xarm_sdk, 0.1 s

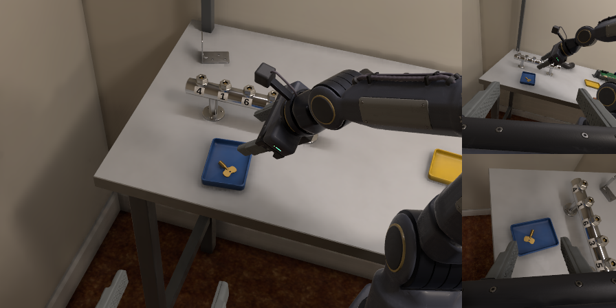R 371 -341 134, 61 -28 -74, -11 -96 27, 60. L 360 47 255, 9 -98 -18, -99 -12 13, 110. Camera 185 394 894, 20 -65 -73, -95 -31 2
right.set_servo_cartesian([370.5, -341.3, 134.3, 160.2, -37.7, 6.0])
right.set_gripper_position(467)
left.set_servo_cartesian([359.9, 47.2, 254.9, 144.8, -77.2, -48.8])
left.set_gripper_position(850)

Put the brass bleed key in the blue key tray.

right.set_servo_cartesian([367.2, -339.3, 148.0, 160.4, -37.0, 5.8])
right.set_gripper_position(538)
left.set_servo_cartesian([359.8, 47.3, 255.1, 145.1, -77.2, -49.0])
